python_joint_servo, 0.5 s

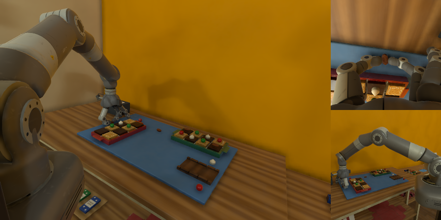R joints -7 61 -18 64 0 66 2, 769 -32 15, 2 -1 -100, 84 -53 2, 14, tips 0 -22 157, 30 111 167, 0 16 160, -30 116 164. Torso joints 710. Base. Camera -200 -232 437, 94 -10 -32, -8 -99 9
arm.servo_j([-0.129, 1.070, -0.322, 1.110, 0.007, 1.158, 0.042])
arm.gripper.move(0.014)
arm.move_thumb(0.000, -0.022, 0.157)
arm.move_index(0.030, 0.111, 0.167)
arm.move_middle(0.000, 0.016, 0.160)
arm.move_ring(-0.030, 0.116, 0.164)
torso.move(0.710)
base.move(0.000, 0.000, 0.000)

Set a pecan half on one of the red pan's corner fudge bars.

arm.servo_j([-0.129, 1.056, -0.324, 1.108, -0.002, 1.183, 0.036])
arm.gripper.move(0.010)
arm.move_thumb(0.000, -0.020, 0.157)
arm.move_middle(0.000, 0.013, 0.158)
arm.move_ring(-0.030, 0.111, 0.167)
